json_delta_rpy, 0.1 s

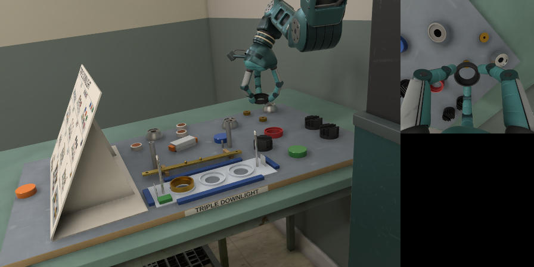R 508 -29 922, 14 -3 -99, 23 -97 6, 46, tips 0 -32 152, 27 16 152, -26 15 152. Base. Camera -434 426 1219, 90 -24 -36, -30 -95 -11

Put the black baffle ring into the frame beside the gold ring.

{"arm": {"position": {"x": -6.7, "y": 21.9, "z": 6.3}, "rotation": {"roll": -0.3, "pitch": -1.4, "yaw": 2.5}, "grip": 0.21}}
